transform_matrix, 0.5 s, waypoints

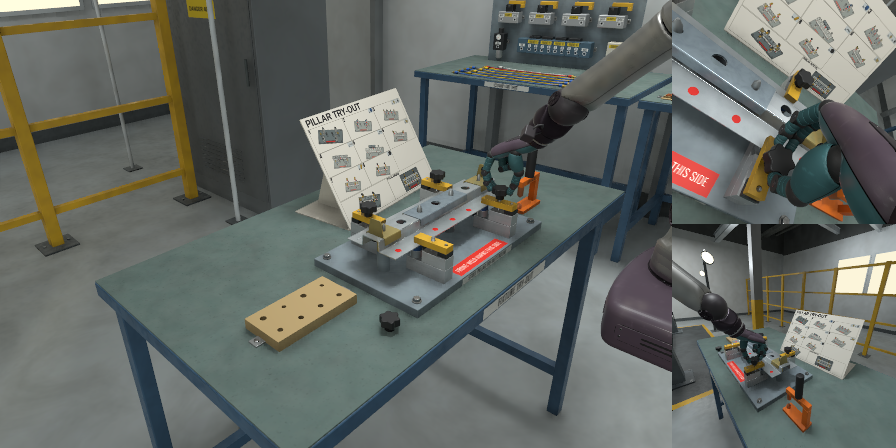R 484 -125 113, 3 -1 -100, 100 -1 3, 29, tips 13 25 124, 24 68 125, 6 70 125, -10 43 56, -22 42 51. Base. Camera -56 916 591, 65 -62 -45, -70 -71 -4
matrix: 0.007 1.000 0.026 0.484 1.000 -0.007 -0.009 -0.125 -0.009 0.026 -1.000 0.113; gripper: 0.029; thumb: 0.013 0.025 0.124; index: 0.024 0.068 0.125; middle: 0.006 0.070 0.125; ring: -0.010 0.043 0.056; little: -0.022 0.042 0.051
base: 0.000 0.000 0.000

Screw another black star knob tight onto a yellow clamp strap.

matrix: 0.330 0.944 0.026 0.484 0.944 -0.329 -0.019 -0.124 -0.009 0.031 -0.999 0.111; gripper: 0.014; thumb: 0.018 0.053 0.114; index: 0.023 0.056 0.121; middle: 0.005 0.057 0.120; little: -0.021 0.041 0.052
